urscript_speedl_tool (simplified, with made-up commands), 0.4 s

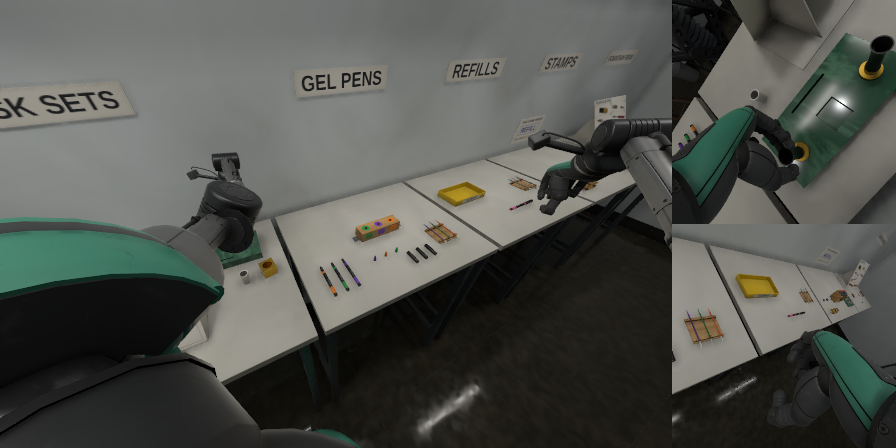R 486 313 446, 0 100 -1, 50 0 87, 26, tips 16 19 107, 16 76 108, 6 43 75, -10 40 66, -22 39 60. L -340 483 591, -6 94 33, -11 -34 93, 20, tips 15 -24 125, 24 -58 125, 7 -60 125, -10 -40 66, -22 -39 60. Base. Head 35 38. Camera 580, -1 63 78, 100 2 0

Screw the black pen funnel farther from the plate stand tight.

right: speedl(in_tool([0.000, 0.000, 0.000, 0.00, 0.00, 0.00]), a=5)
right: rq_move(184)
right: set_thumb([0.000, 0.000, 0.000])
right: set_index([0.000, 0.000, 0.000])
right: set_middle([0.000, 0.000, 0.000])
right: set_ring([0.000, 0.000, 0.000])
right: set_little([0.000, 0.000, 0.000])
left: speedl(in_tool([0.002, 0.001, 0.000, 0.00, -0.14, 0.37]), a=5)
left: rq_move(248)
left: set_thumb([0.000, -0.019, -0.004])
left: set_index([-0.001, 0.004, -0.002])
left: set_middle([0.000, 0.006, -0.002])
left: set_ring([0.000, 0.000, -0.003])
left: set_little([0.002, 0.000, -0.003])
set_base([0.000, 0.000, 0.000])
set_head([0.00, 0.00])
